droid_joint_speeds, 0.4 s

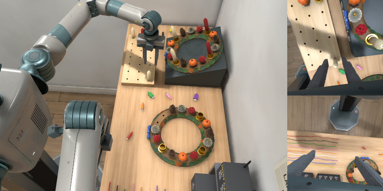R joints 114 30 -72 119 -56 104 -83, 412 -101 378, 0 0 -100, 0 100 0, 128. L joints 86 81 -80 109 -89 95 116, 484 530 143, 1 0 -100, 100 -4 1, 44. Torso joints 735. Base. Camera 578 -341 1091, -9 57 -82, 99 14 -1

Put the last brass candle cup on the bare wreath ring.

[0.00, 0.00, 0.00, 0.00, 0.00, 0.00, 0.00, 0.00, -0.08, 0.20, 0.06, -0.44, -0.03, -0.02, 0.11, 0.66, 0.000, 0.000, 0.000, 0.000]
